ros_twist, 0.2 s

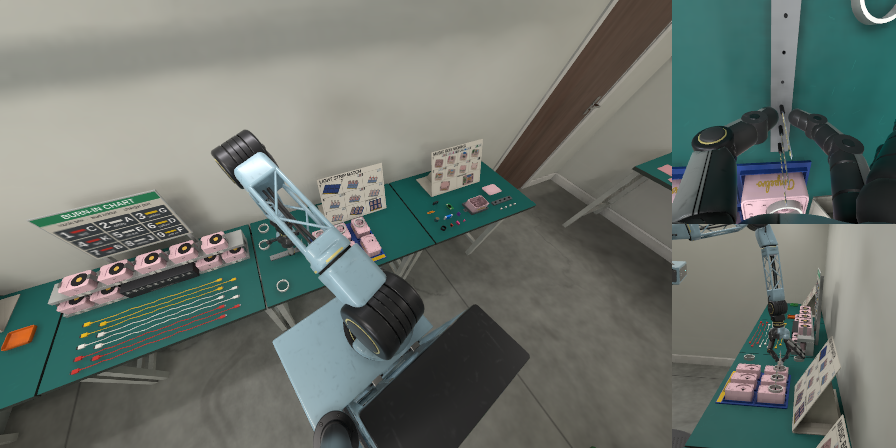R 681 3 852, 10 -2 -99, 97 -22 11, 11, tips 0 -19 176, 30 125 156, 0 15 178, -30 125 157. Camera 2 161 1933, 49 -34 -80, -57 -82 0

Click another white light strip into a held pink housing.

twist: {linear: {x: -0.002, y: -0.002, z: -0.015}, angular: {x: 0.00, y: 0.00, z: 0.00}}
gripper: {position: 0.002}
thumb: {thumb_x: 0.000, thumb_y: 0.013, thumb_z: 0.000}
index: {index_x: 0.000, index_y: 0.000, index_z: 0.000}
middle: {middle_x: 0.000, middle_y: -0.014, middle_z: 0.000}
ring: {ring_x: 0.000, ring_y: 0.000, ring_z: 0.000}
